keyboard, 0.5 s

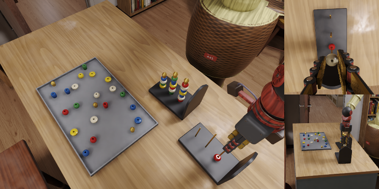R 242 505 177, 0 100 1, 80 0 60, 25. Base. Camera 668, 0 83 55, 100 0 0

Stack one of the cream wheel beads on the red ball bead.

> f65 x3
